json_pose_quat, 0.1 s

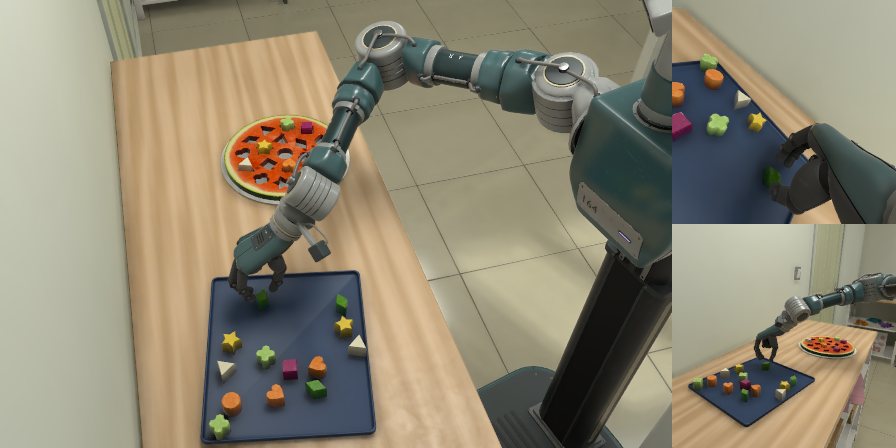R 571 -274 57, 1 1 -100, 99 -16 1, 26, tips 14 26 124, 24 67 125, 6 67 125, -10 40 66, -22 39 59. Base. Camera 803 465 1067, -31 -60 -74, -89 46 0
{"arm": {"position": [0.571, -0.274, 0.057], "rotation": [0.000, 0.763, 0.647, 0.004], "gripper": 0.026, "thumb": [0.014, 0.026, 0.124], "index": [0.024, 0.067, 0.125], "middle": [0.006, 0.067, 0.125], "ring": [-0.010, 0.040, 0.066], "little": [-0.022, 0.039, 0.059]}, "base": [0.000, 0.000, 0.000]}

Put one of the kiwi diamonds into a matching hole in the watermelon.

{"arm": {"position": [0.572, -0.275, 0.045], "rotation": [0.001, 0.761, 0.649, 0.000], "gripper": 0.025, "thumb": [0.015, 0.027, 0.124], "ring": [-0.010, 0.041, 0.065], "little": [-0.021, 0.039, 0.060]}}
